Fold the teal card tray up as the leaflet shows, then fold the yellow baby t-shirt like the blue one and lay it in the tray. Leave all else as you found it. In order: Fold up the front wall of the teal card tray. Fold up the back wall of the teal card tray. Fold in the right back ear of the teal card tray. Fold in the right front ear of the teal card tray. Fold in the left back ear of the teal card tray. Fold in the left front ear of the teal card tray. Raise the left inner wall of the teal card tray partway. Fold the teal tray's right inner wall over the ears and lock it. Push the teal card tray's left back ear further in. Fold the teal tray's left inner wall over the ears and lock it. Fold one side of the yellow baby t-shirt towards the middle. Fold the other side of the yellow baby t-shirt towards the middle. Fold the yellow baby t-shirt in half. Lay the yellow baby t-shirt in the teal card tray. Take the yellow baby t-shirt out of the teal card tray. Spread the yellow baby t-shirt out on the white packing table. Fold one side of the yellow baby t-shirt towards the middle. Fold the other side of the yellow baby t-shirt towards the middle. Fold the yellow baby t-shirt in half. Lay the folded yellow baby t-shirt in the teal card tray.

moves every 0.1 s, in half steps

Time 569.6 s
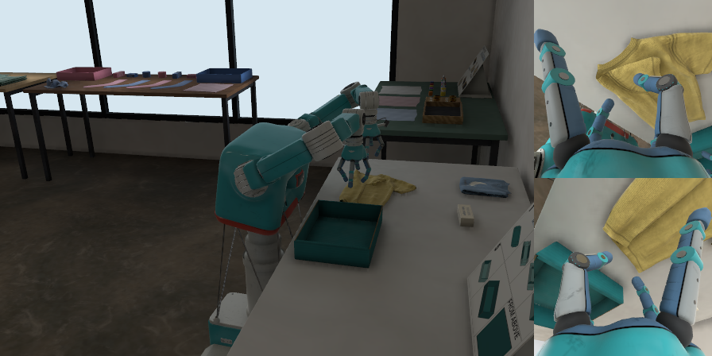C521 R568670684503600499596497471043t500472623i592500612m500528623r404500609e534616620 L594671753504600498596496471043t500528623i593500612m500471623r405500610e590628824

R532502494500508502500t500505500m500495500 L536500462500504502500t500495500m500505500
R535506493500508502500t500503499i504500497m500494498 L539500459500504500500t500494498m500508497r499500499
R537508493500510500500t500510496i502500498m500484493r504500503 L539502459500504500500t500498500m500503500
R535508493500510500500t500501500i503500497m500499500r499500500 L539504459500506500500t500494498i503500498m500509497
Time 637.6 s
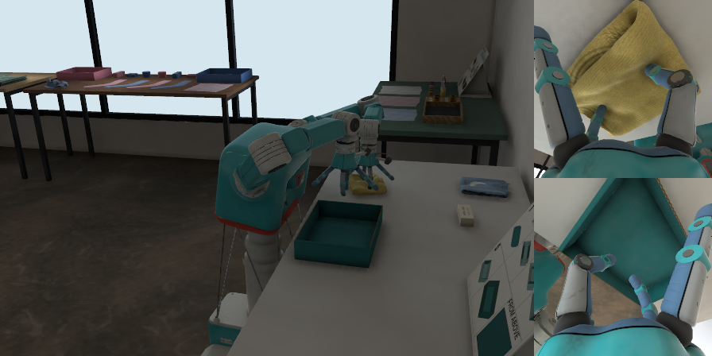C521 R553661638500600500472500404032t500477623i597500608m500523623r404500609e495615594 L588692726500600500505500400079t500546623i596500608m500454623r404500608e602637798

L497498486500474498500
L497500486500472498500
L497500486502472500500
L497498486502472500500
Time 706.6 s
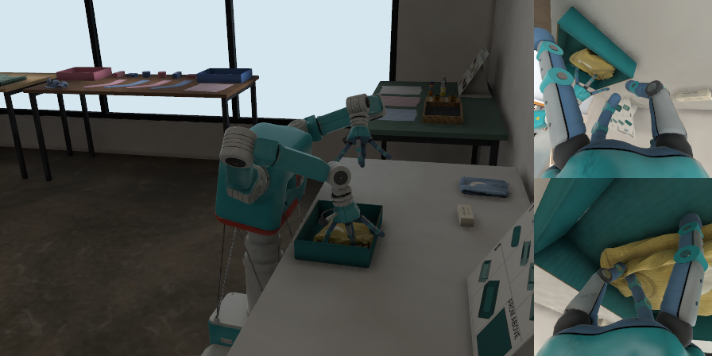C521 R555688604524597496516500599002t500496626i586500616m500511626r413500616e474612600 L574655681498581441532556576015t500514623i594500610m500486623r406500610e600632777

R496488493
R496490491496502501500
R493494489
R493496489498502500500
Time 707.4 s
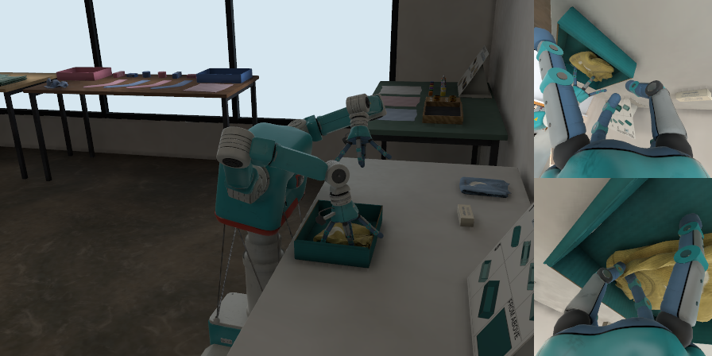C521 R553686599522597491519504598002t500496626i586500616m500511626r413500616e472612600 L574655681498581441532556576015t500514623i594500610m500486623r406500610e600632777

R494498491498502499500
R495496495498502500500
R497496497
hold
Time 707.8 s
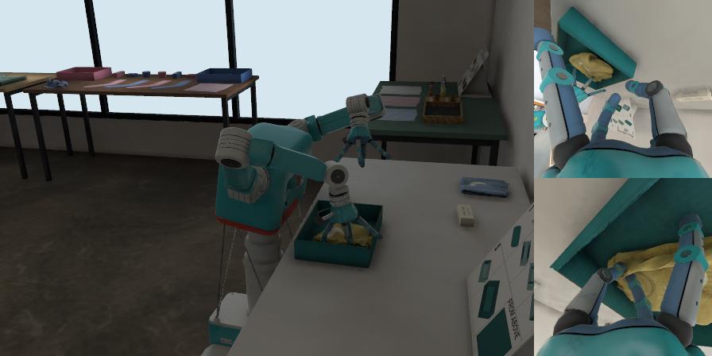C521 R552686598522597490521505598002t500496626i586500616m500511626r413500616e471612600 L574655681498581441532556576015t500514623i594500610m500486623r406500610e600632777

hold
hold
hold
R496500499498504499500
R493502498495506497500
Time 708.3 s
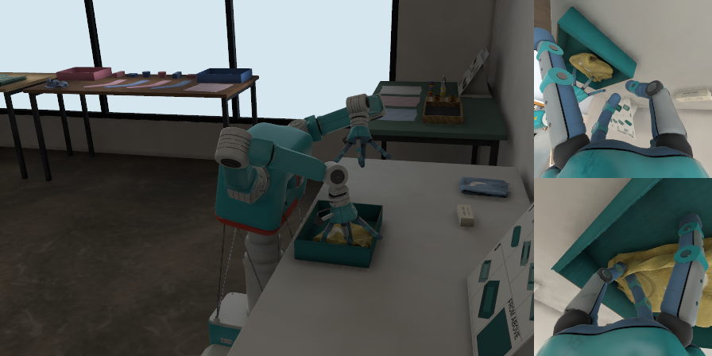C521 R552687597523597488523506597002t500496626i586500616m500511626r413500616e471612600 L574655681498581441532556576015t500514623i594500610m500486623r406500610e600632777

R493502498495508495500
R495502495495508495500
R495502497
hold
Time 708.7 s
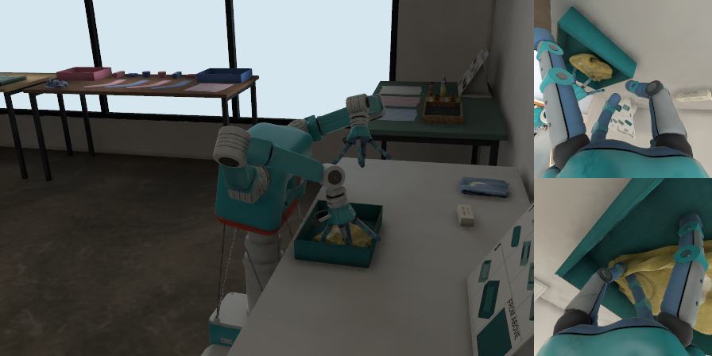C521 R551688597525596485527508596002t500496626i586500616m500511626r413500616e470612600 L574655681498581441532556576015t500514623i594500610m500486623r406500610e600632777

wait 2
Rr498500498
Rt500505496i502500499m500490495r495500496
Rt500497498i506500496m500498497
Rt500488498i508500494m500506497
Rt500488498i508500494m500508498r490500492
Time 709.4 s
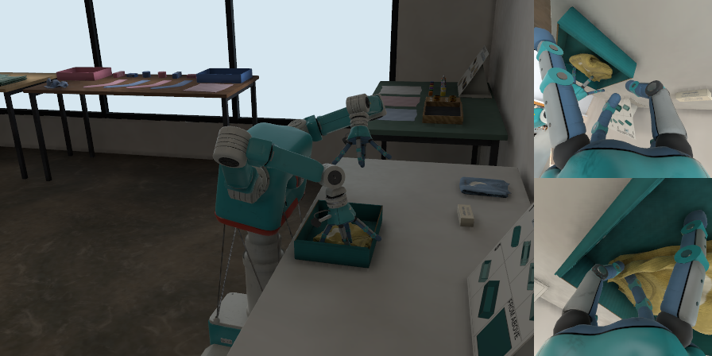C521 R551688597525596485527508596006t500491624i591500613m500511624r412500615e470612600 L574655681498581441532556576015t500514623i594500610m500486623r406500610e600632777

Rt500489499m500509499
Rt500496499m500505500r493500494
Rt500499500m500502500
hold
hold
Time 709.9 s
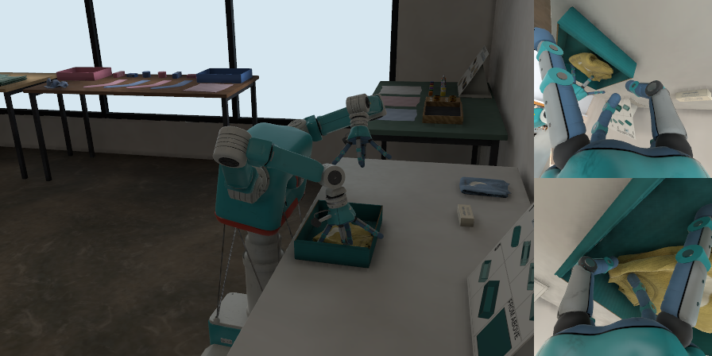C521 R551688597525596485527508596023t500482623i596500609m500518623r405500609e470612600 L574655681498581441532556576015t500514623i594500610m500486623r406500610e600632777

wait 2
R498490499
R498484499502500501500
R500476498504500501500
R499470496504500501500
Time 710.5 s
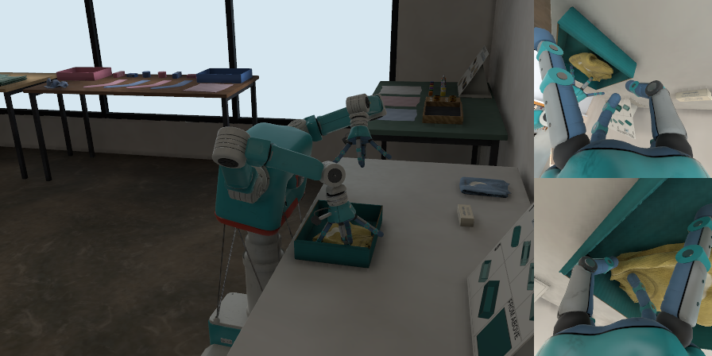C521 R551686596524596486527507596023t500482623i596500609m500518623r405500609e469612600 L574655681498581441532556576015t500514623i594500610m500486623r406500610e600632777

R498466499506500500500
R498466499507500502500
R498468500507500502500
R497468503507500502500
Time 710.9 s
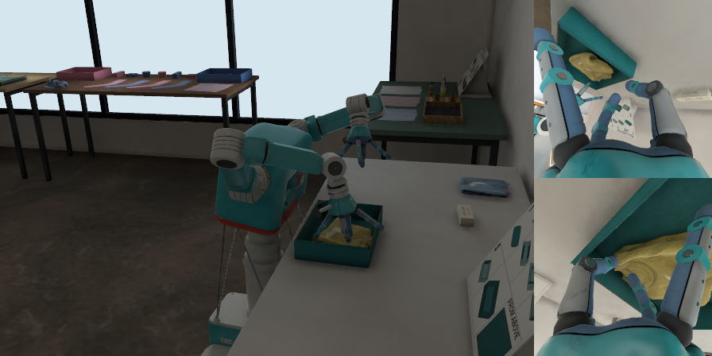C521 R551679596523597490527503596023t500482623i596500609m500518623r405500609e468613600 L574655681498581441532556576015t500514623i594500610m500486623r406500610e600632777

R493468506509502502500e492508494
R494468508509502502500
R495474505507502502500
R495482505
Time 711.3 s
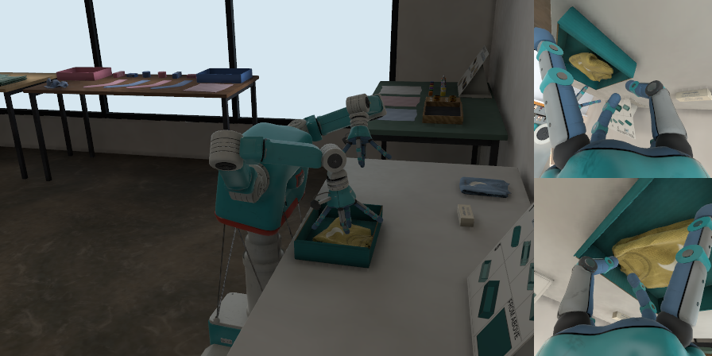C521 R550673597521598497527497596023t500482623i596500609m500518623r405500609e466613599 L574655681498581441532556576015t500514623i594500610m500486623r406500610e600632777

R497490505
R499494502502500500500
hold
hold
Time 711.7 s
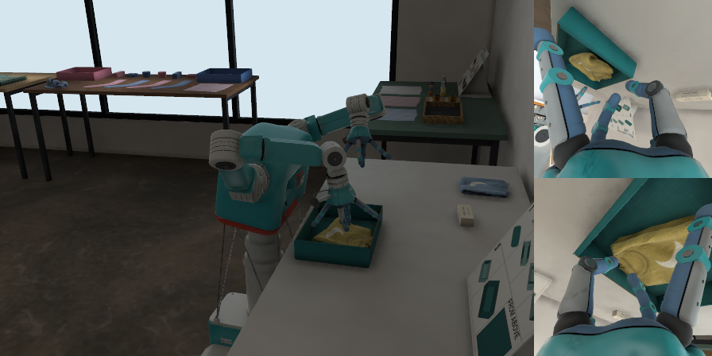C521 R550671598521598498527496596023t500482623i596500609m500518623r405500609e466613599 L574655681498581441532556576015t500514623i594500610m500486623r406500610e600632777

Rr499500499
R498498500t500492503i497500503m500508503r502500502
Rt500475506i489500508m500525506r510500507
Rt500460503i482500512m500543503r517500511
Rt500456497i480500511m500545497r519500511
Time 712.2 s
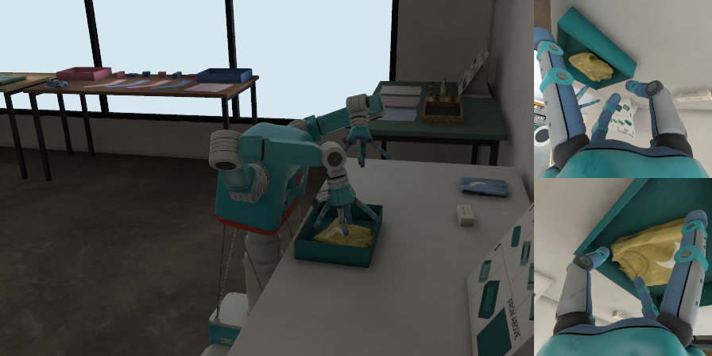C521 R550672598521598498528496596069t500458629i587500616m500540629r413500616e466613599 L574655681498581441532556576015t500514623i594500610m500486623r406500610e600632777

Rt500469494i486500507m500532494r514500507
hold
hold
hold
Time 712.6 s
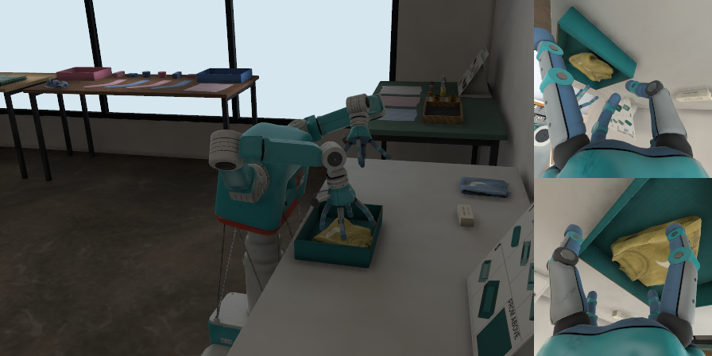C521 R550672598521598498528496596126t500428623i573500623m500571623r427500623e466613599 L574655681498581441532556576015t500514623i594500610m500486623r406500610e600632777

hold
R497498511498496500500t500506500i494500500m500495500r506500500
R496498524494492501500
R496498540492486502500t500505500i495500500m500495500r505500500
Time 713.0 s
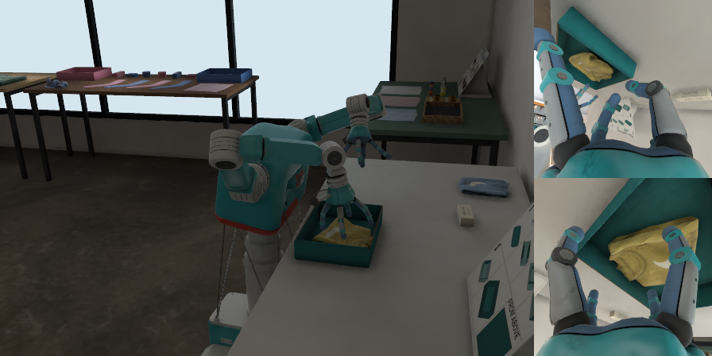C521 R549672600520598496525498597122t500432623i568500623m500568623r432500623e466613600 L574655681498581441532556576015t500514623i594500610m500486623r406500610e600632777

R496500549490482502500t500500501i498500501m500498501r502500501
R494500551490480502500t500503501i494500502m500494502r506500502
R493502547490480502500t500500501i498500500m500498500r502500500
R496504540490480502500t500502501i494500501m500495501r505500501e510494506
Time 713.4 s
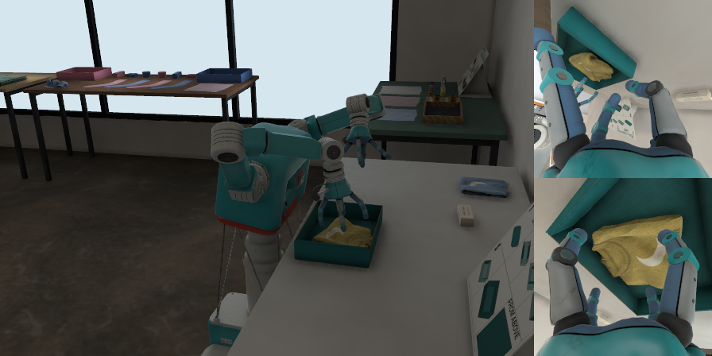C521 R548672610520598492511506599115t500435624i564500624m500563624r437500624e467609603 L574655681498581441532556576015t500514623i594500610m500486623r406500610e600632777

R496504534490480502500t500502500m500496500r504500500e512502497
R497506528490482502500t500500499i501500500m500501500r500500499e510500500
R495508522490482502500t500502500i497500500m500497500r503500500
R498514515490484502500t500499499i504500499m500504499r496500499
